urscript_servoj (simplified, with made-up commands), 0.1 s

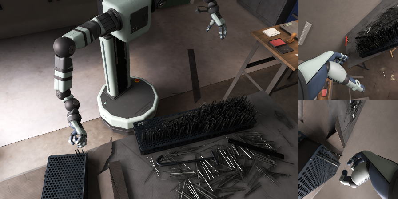R joints 136 69 -40 87 -46 32 -118, 386 -693 160, 28 -81 -52, 96 29 7, 10, tips 15 24 91, 15 56 92, 6 37 62, -8 34 55. L joints 152 41 47 113 60 -8 -23, 504 220 409, 0 0 -100, -100 0 0, 81, tips 13 10 103, 18 -89 104, 3 -89 105, -11 -90 102. Torso joints 623. Base. Camera 987 -880 1161, -42 49 -76, 73 68 4
right: servoj([2.3674, 1.1985, -0.6988, 1.5220, -0.7974, 0.5498, -2.0587])
right: rq_move(223)
right: set_thumb([0.015, 0.024, 0.091])
right: set_index([0.015, 0.056, 0.092])
right: set_middle([0.006, 0.037, 0.062])
right: set_ring([-0.008, 0.034, 0.055])
left: servoj([2.6517, 0.7119, 0.8283, 1.9726, 1.0394, -0.1337, -0.3971])
left: rq_move(0)
left: set_thumb([0.013, 0.010, 0.103])
left: set_index([0.018, -0.089, 0.104])
left: set_middle([0.003, -0.089, 0.105])
left: set_ring([-0.011, -0.090, 0.102])
set_torso([0.623])
set_base([0.000, 0.000, 0.0000])

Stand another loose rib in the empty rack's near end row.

right: servoj([2.4893, 1.0782, -0.8201, 1.6802, -0.7771, 0.6030, -1.9915])
right: rq_move(187)
right: set_thumb([0.014, 0.015, 0.090])
right: set_index([0.014, 0.066, 0.091])
right: set_middle([0.006, 0.037, 0.061])
left: servoj([2.6512, 0.7134, 0.8275, 1.9726, 1.0387, -0.1329, -0.3982])
set_base([0.000, 0.000, 0.0001])
